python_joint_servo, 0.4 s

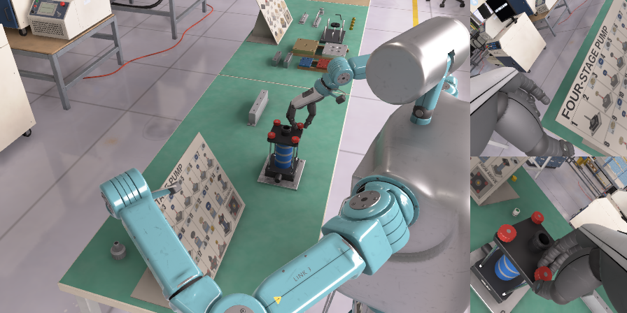R joints 90 83 -95 122 74 -46 17, 437 -325 989, 0 0 -100, 89 45 0, 16, tips 15 31 124, 24 62 125, 6 62 125. L joints 64 70 -37 96 88 -76 2, 506 386 1108, -5 -13 -99, -94 34 0, 44, tips 15 -6 124, 15 -87 125, 6 -44 74. Torso joints 338. Base. Camera -6 805 1783, 42 -67 -62, -85 -53 0
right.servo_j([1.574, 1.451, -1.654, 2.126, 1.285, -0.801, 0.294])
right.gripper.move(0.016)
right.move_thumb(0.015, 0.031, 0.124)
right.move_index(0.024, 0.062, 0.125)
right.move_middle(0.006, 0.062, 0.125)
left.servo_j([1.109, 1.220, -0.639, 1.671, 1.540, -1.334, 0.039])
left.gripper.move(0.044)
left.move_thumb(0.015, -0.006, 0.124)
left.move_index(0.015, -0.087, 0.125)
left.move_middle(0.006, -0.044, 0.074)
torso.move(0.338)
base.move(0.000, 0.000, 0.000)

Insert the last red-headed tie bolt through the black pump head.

right.servo_j([1.631, 1.321, -1.733, 2.304, 0.785, -1.272, 1.403])
right.gripper.move(0.001)
right.move_thumb(0.018, 0.048, 0.118)
right.move_index(0.022, 0.052, 0.122)
right.move_middle(0.006, 0.055, 0.123)
left.servo_j([1.113, 1.220, -0.638, 1.671, 1.540, -1.338, 0.040])
left.move_middle(0.006, -0.043, 0.074)
torso.move(0.337)
